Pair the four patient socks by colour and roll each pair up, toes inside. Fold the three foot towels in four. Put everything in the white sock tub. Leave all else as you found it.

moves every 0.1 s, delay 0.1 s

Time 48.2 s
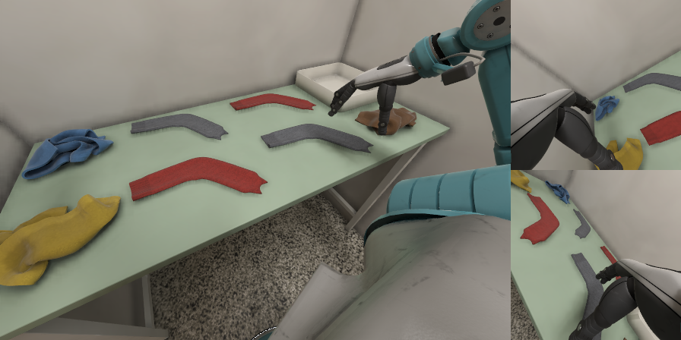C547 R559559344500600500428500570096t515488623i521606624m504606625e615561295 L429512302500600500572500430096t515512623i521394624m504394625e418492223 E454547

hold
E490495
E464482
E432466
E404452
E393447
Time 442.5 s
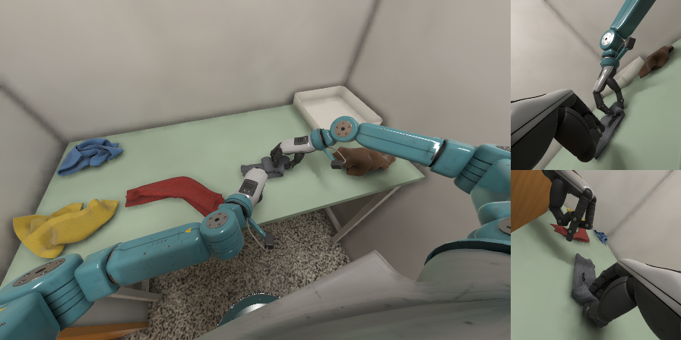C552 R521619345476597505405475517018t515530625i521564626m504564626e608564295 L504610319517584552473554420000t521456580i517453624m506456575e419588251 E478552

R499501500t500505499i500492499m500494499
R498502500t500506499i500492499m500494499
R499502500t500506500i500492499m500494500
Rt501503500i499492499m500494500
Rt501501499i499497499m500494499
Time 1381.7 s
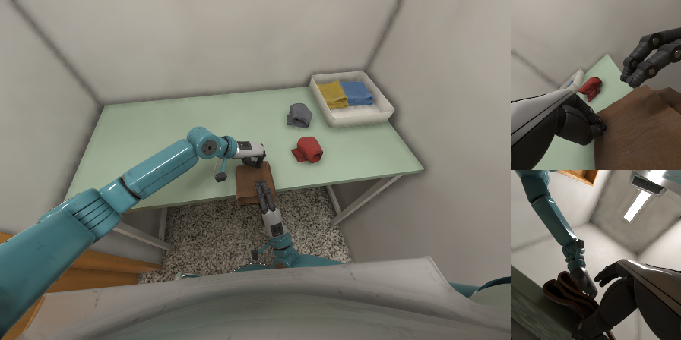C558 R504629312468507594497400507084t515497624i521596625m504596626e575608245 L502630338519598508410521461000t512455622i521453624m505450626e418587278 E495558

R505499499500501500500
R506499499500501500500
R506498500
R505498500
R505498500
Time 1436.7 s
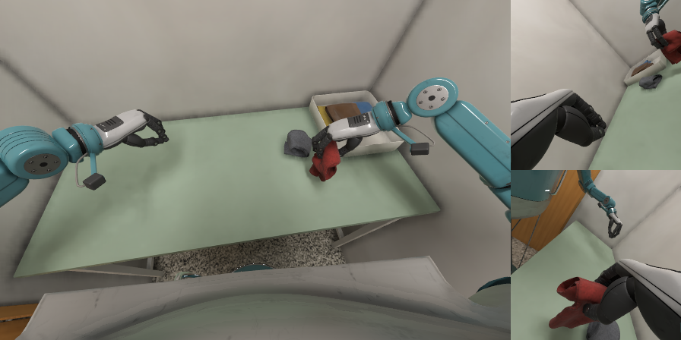C558 R549599325486599502402486514020t515529624i521562625m504566625e620572268 L439591331527588538449547428000t514458623i522450625m504450626e371564237 E495558

R516492516500512500500
R518492517500512499500
R518491518500512499500
R518492519500513500500
R518493519500513500500
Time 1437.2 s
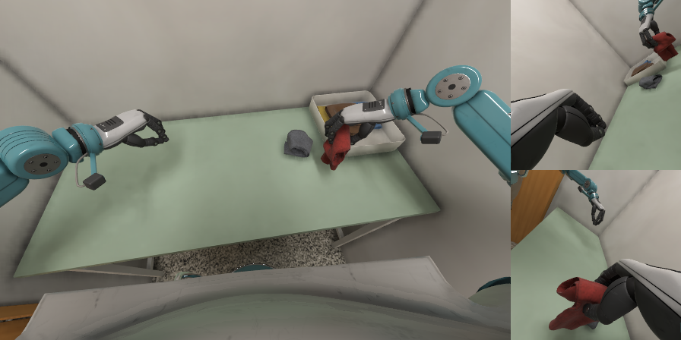C558 R558595334487599504407486535020t515529624i521562625m504566625e623568267 L439591331527588538449547428000t514458623i522450625m504450626e371564237 E495558

R518494518501512500500
R518496519501512499500
R518497518500512499500
R517498519500512500500
R517499519501511500500
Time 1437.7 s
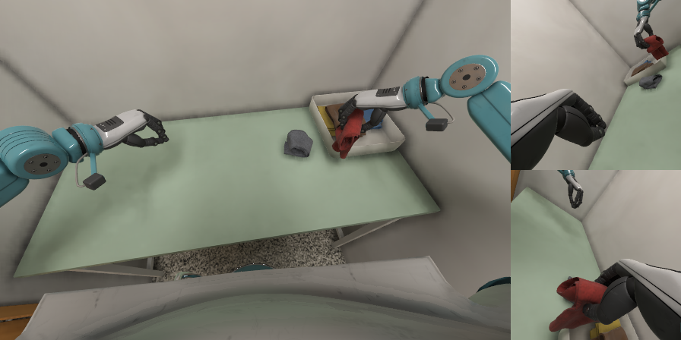C558 R567593344489599507417487554020t515529624i521562625m504566625e624566267 L439591331527588538449547428000t514458623i522450625m504450626e371564237 E495558

R518501519501511499500
R518501519500511499500
R517500519500511499500
R517500520501511499500
R517500520501511500500
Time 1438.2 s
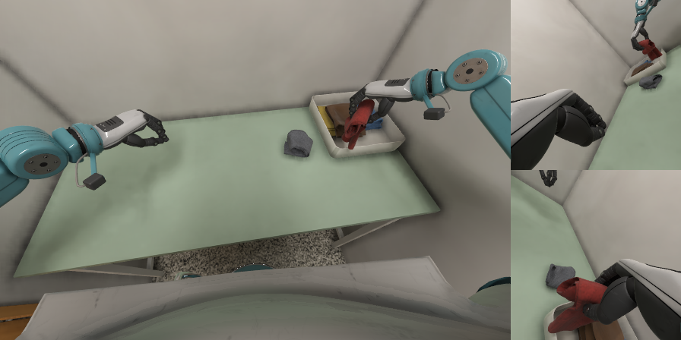C558 R577593354491599510430487570020t515529624i521562625m504566625e623566269 L439591331527588538449547428000t514458623i522450625m504450626e371564237 E495558

R518500520501511500500
R518501520501511499500
R517501520501510499500
R517501519501510499500
R518500519501511499500
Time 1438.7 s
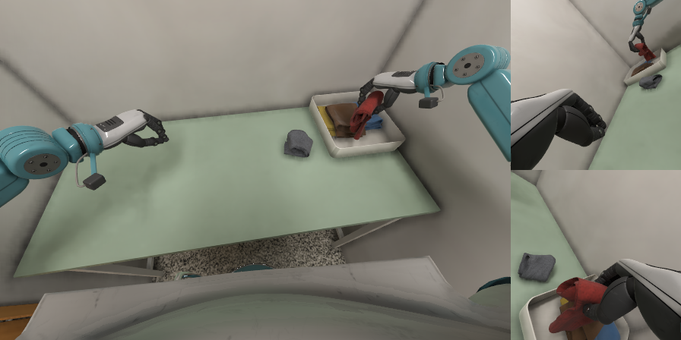C558 R586593365494599512444486582020t515529624i521562625m504566625e621566273 L439591331527588538449547428000t514458623i522450625m504450626e371564237 E495558

R517500520501511499500
R517501520501511499500
R517501521501511499500
R518501521500512499500
R519501522500513498500
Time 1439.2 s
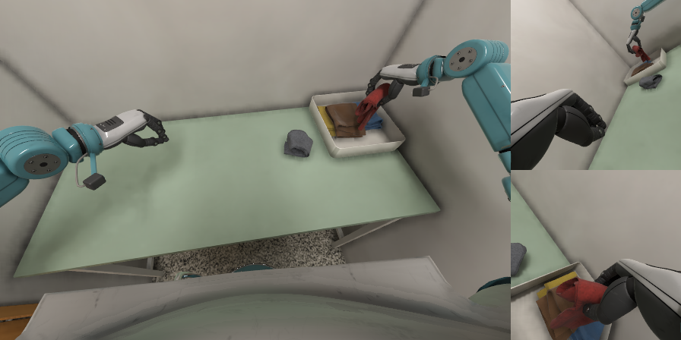C558 R595593376498599514462486591020t515529624i521562625m504566625e617566278 L439591331527588538449547428000t514458623i522450625m504450626e371564237 E495558

R520502523501514498500
R521503523501514498500
R520504522501514498500
R517504521501512498500
R515505519500511499500
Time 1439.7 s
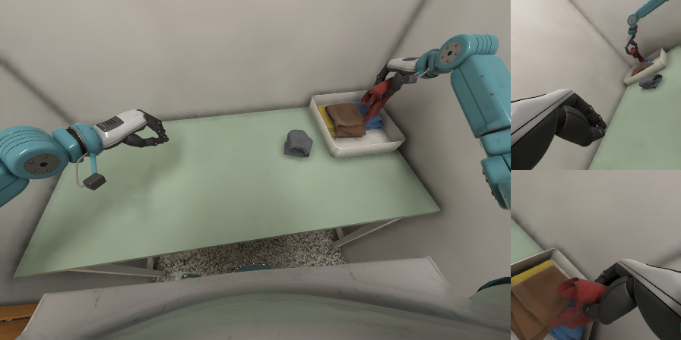C558 R606595388504599514485486598020t515529624i521562625m504566625e611565286 L439591331527588538449547428000t514458623i522450625m504450626e371564237 E495558

R512506515500508499500
R508509512501506499500
R505515508
R503519505500502499500
R501518503
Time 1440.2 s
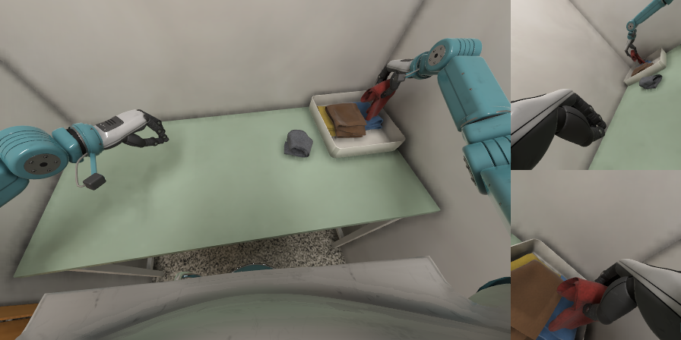C558 R611600394507599514496486599020t515529624i521562625m504566625e605563292 L439591331527588538449547428000t514458623i522450625m504450626e371564237 E495558

R500513502
R501507501
R500502500
hold
hold
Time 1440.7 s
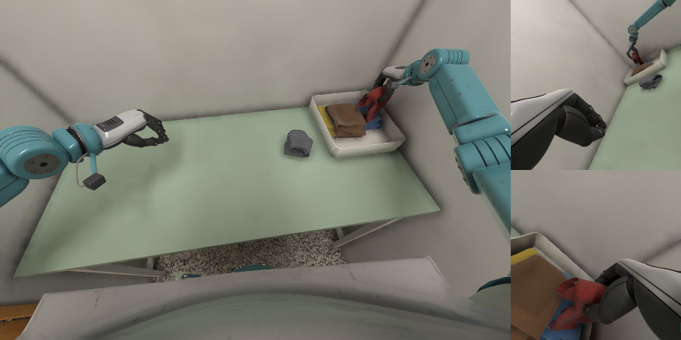C558 R611605395507599514496486599020t515529624i521562625m504566625e603565293 L439591331527588538449547428000t514458623i522450625m504450626e371564237 E495558

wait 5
R500501500
R501503500
R501505499500500501500
R500506498
R500506498
R501505498
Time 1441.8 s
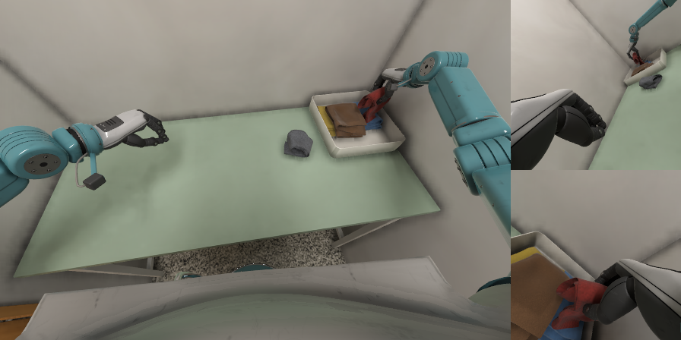C558 R611607395506599514497486599020t515529624i521562625m504566625e603565293 L439591331527588538449547428000t514458623i522450625m504450626e371564237 E495558

R501505497
R501504496
R501504496
R501504496
R501503496
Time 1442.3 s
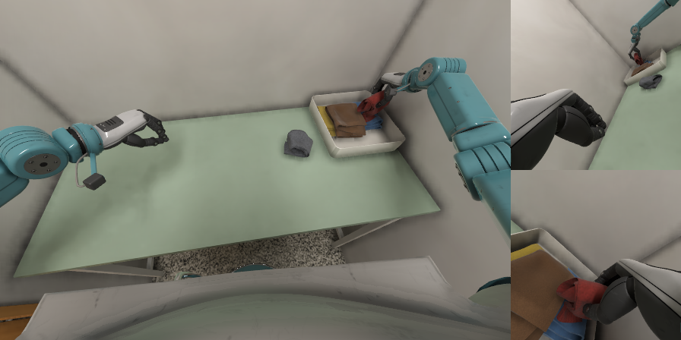C558 R612609393506599514497486599020t515529624i521562625m504566625e604567291 L439591331527588538449547428000t514458623i522450625m504450626e371564237 E495558

R501502495
R500503495499500500500
R500503495
R501502495499500500500
R501502494
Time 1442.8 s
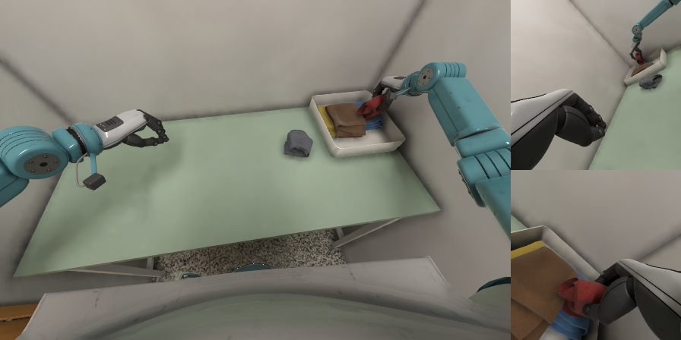C558 R612611391507599513497487599020t515529624i521562625m504566625e606568289 L439591331527588538449547428000t514458623i522450625m504450626e371564237 E495558

R501502494499501500500
R501502495499500500500
R501502495499500500500
R501503495499500500500
R501503495499500500500
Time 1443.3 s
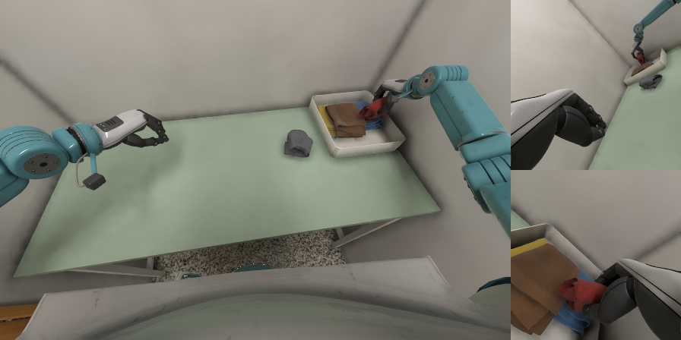C558 R613612388507599512497489599020t515529624i521562625m504566625e608569286 L439591331527588538449547428000t514458623i522450625m504450626e371564237 E495558

R501503495
R501502495499500500500
R501502495
R501503495499500500500
R501503495
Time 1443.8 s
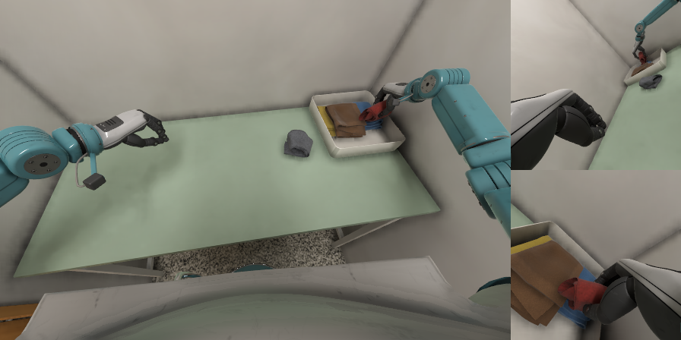C558 R613613385507599510497490599020t515529624i521562625m504566625e610570284 L439591331527588538449547428000t514458623i522450625m504450626e371564237 E495558

R501503495499499500500
R501503495498499500500
R501503495
R501503495
R501503495499500500500
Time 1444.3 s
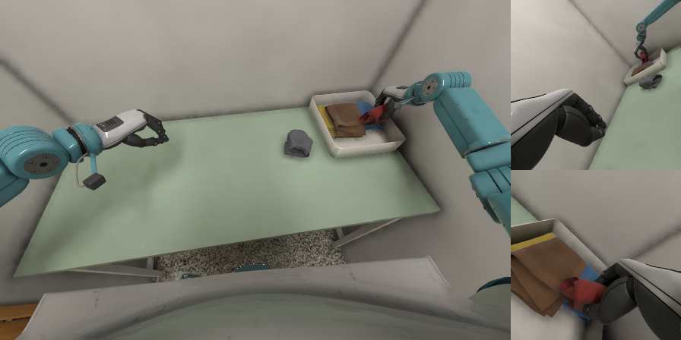C558 R614615382507599508496492600020t515529624i521562625m504566625e611571283 L439591331527588538449547428000t514458623i522450625m504450626e371564237 E495558

R500503495
R500503495
R501503495499499500500
R501502496
R501502496499500500500
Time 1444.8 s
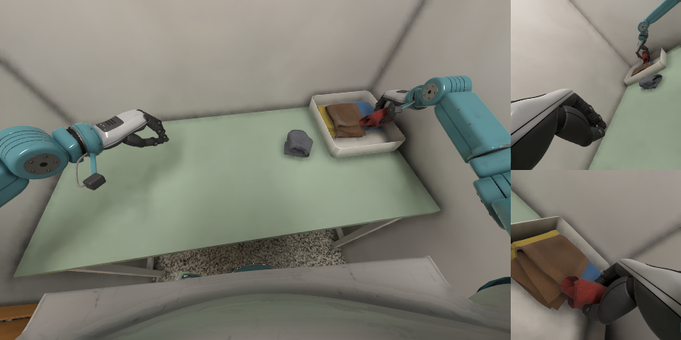C558 R614617379507600507496494600020t515529624i521562625m504566625e612571280 L439591331527588538449547428000t514458623i522450625m504450626e371564237 E495558

hold
hold
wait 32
R500501499
R501501498499499500500e502497499
R501501496e504496498
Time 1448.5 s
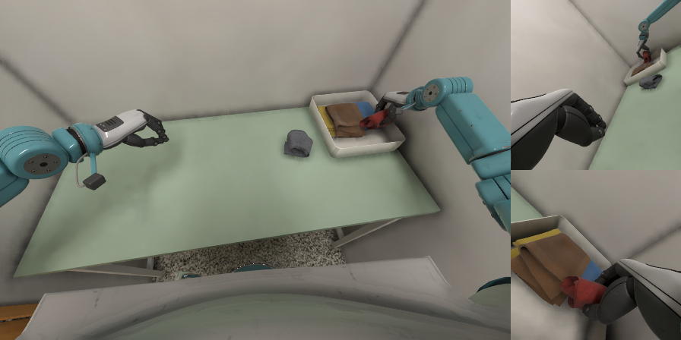C558 R614617378507600506496495600020t515529624i521562625m504566625e613571280 L439591331527588538449547428000t514458623i522450625m504450626e371564237 E495558

R501502495
R501503495499500501500
R502502495498499500500
R501502495498499500500
R501503495
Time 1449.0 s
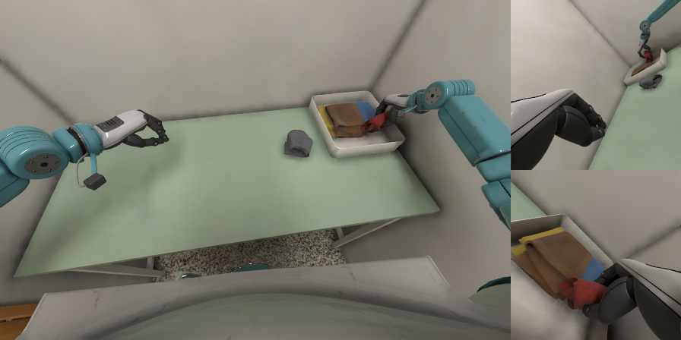C558 R615618376506600504494497600020t515529624i521562625m504566625e614571278 L439592331527588538449547428000t514458623i522450625m504450626e371564237 E495558

R501503496499500500500
R501504496
R501504496498499500500
R501504496
R501504497499500500500
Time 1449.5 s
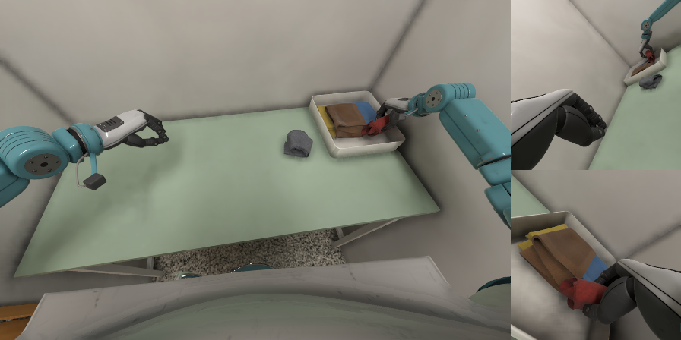C558 R616620373507600501493499600020t515529624i521562625m504566625e615571277 L439592331527588538449547428000t514458623i522450625m504450626e371564237 E495558

R501505497499500500500
R501505497498500500500
R501505497
R501505498499500500500
R501505498499500500500
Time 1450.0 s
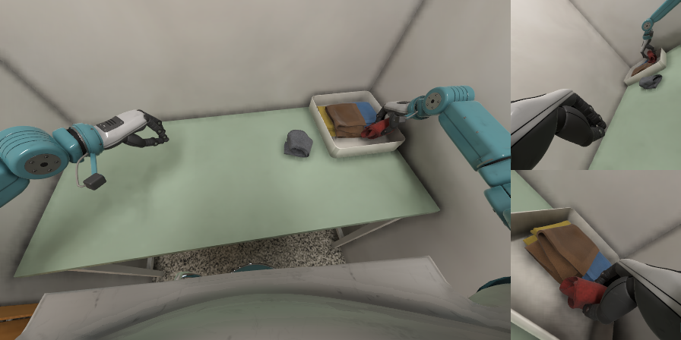C558 R616623372506600499493501600020t515529624i521562625m504566625e615571277 L439592331527588538449547428000t514458623i522450625m504450626e371564237 E495558

R501506498499500500500
R501506498499500500500
R501505499499500500500
R500504499
hold
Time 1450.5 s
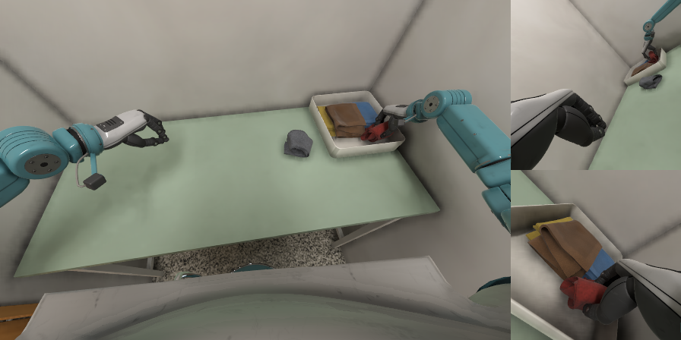C558 R617626371506600497493503600020t515529624i521562625m504566625e615572277 L439592331527588538449547428000t514458623i522450625m504450626e371564237 E495558

R500501500
hold
hold
R500501502
R500501503t500497501i500504501m500503501
R500501504499500499500t500489501i500513501m500511501
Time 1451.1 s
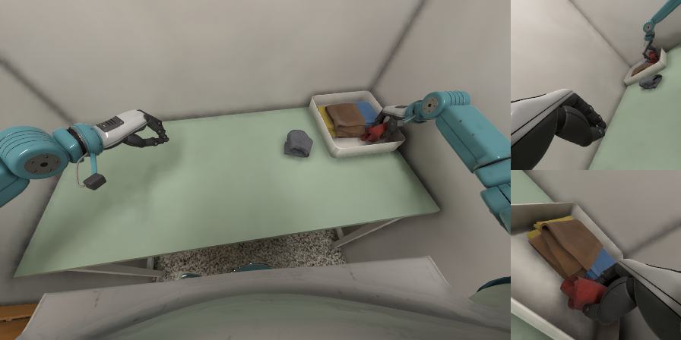C558 R617626371506600497493503600020t515529624i521562625m504566625e614572277 L439592331527588538449547428000t514458623i522450625m504450626e371564237 E495558

R500501505t500483500i500519500m500517500
R499501505t500484500i500517500m500515500
R499501504
R500501504t500496500m500503500
R500501504
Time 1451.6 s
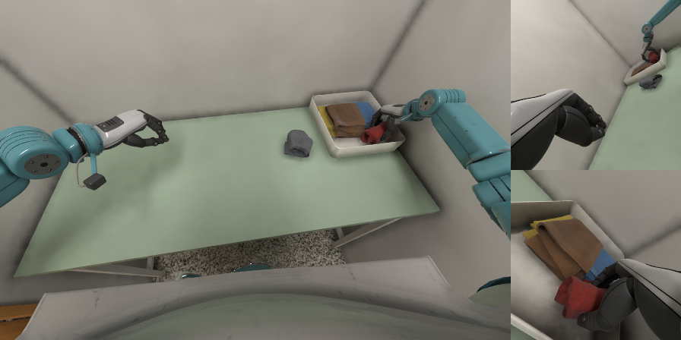C558 R616627373507600496493504600058t515510625i521583626m504584626e612572280 L439592331527588538449547428000t514458623i522450625m504450626e371564237 E495558

hold
hold
hold
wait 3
R500498500
R500496500
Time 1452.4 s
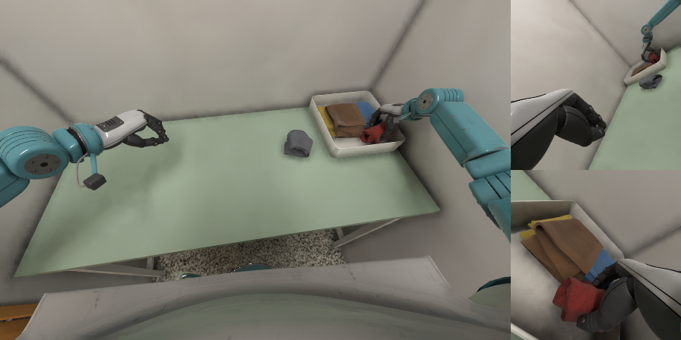C558 R616627374507600496493504600060t515509625i521584626m504584626e611572281 L439592331527588538449547428000t514458623i522450625m504450626e371564237 E495558

R500492500
R500489499
R500487499501500500500
R500487499
R499487499
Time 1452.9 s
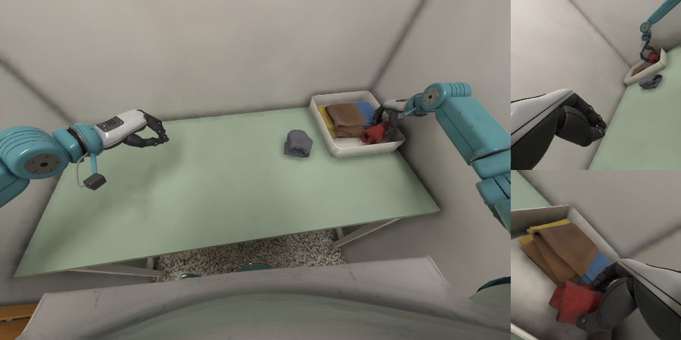C558 R616622374507600497493503600060t515509625i521584626m504584626e613571280 L439592331527588538449547428000t514458623i522450625m504450626e371564237 E495558

R499486499501500500500
R499486499
R498486499502499501500
R497486500502498501500
R497487499502498501500
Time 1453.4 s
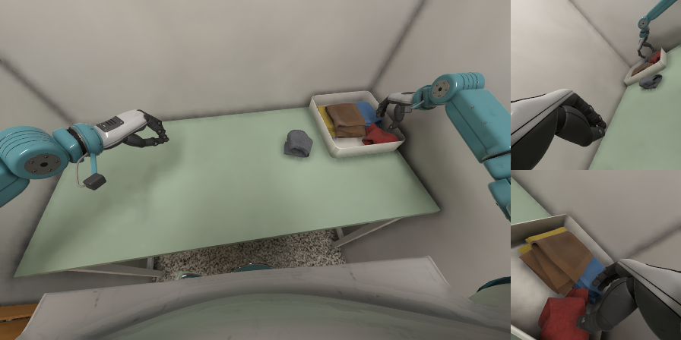C558 R615615374507600500492501600060t515509625i521584626m504584626e615569278 L439592331527588538449547428000t514458623i522450625m504450626e371564237 E495558

R497488499503498501500
R497489499503498501500
R497491499502498501500
R498494499
hold
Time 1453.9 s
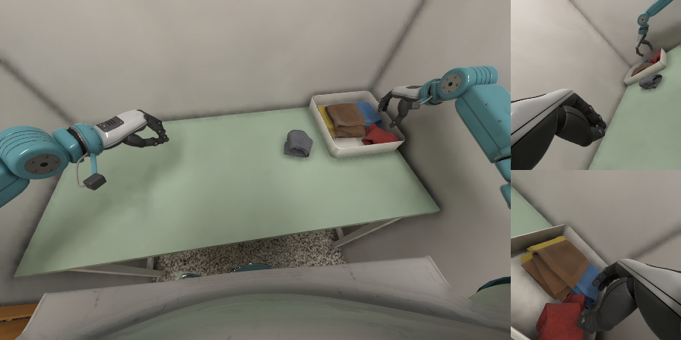C558 R614609373505600504489497599060t515509625i521584626m504584626e618568276 L439592331527588538449547428000t514458623i522450625m504450626e371564237 E495558

hold
hold
R496498500501498501500t500494500i500505500m500505500
R492495499502495501500t500489500i500511500m500511500
R487493497503493502500t500484500i500515500m500515500
R482491495504491503500t500484498i500516498m500517499
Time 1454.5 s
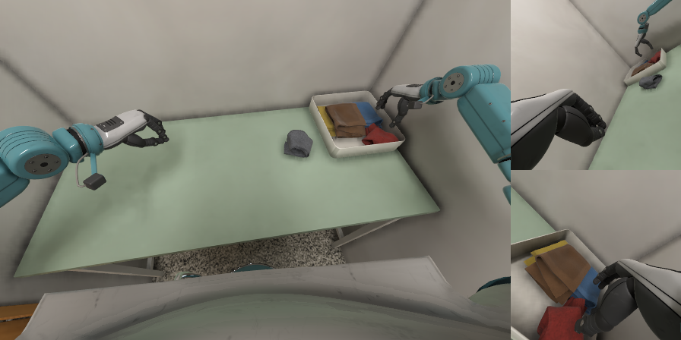C558 R611607373504600506484495599076t515501625i521593626m504592626e618567275 L439592331527588538449547428000t514458623i522450625m504450626e371564237 E495558

R478489495504489503500
R477489495504487503500m500506500
R476491495504486504500
R476492495504487504500
R475495495503487503500
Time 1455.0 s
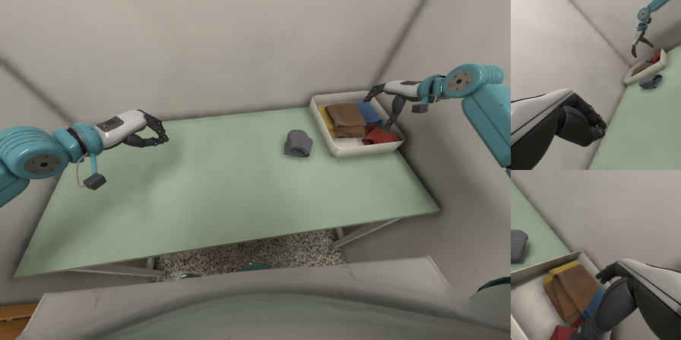C558 R599602370496599514464486592096t515488623i521605624m504607625e620568272 L439592331527588538449547428000t514458623i522450625m504450626e371564237 E495558

R475497495503486503500
R475499496503486503500
R475500496503486503500
R475501496503486503500
R475501496502486502500
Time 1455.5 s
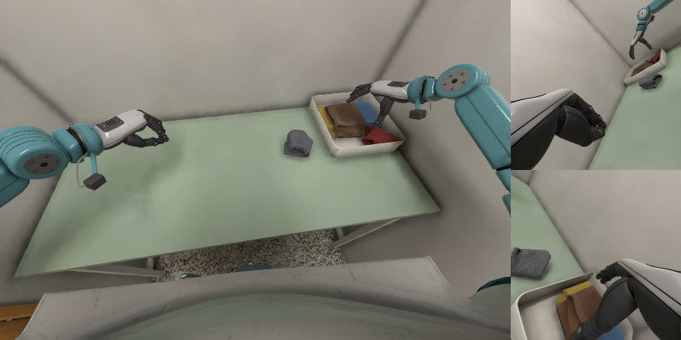C558 R586601368487598517443478579096t515488623i521605624m504606626e619570272 L439592331527588538449547428000t514458623i522450625m504450626e371564237 E495558

R475501496502486502500
R475501496502486502500
R475501496502486502500
R474501496502486502500
R475502496502486503500
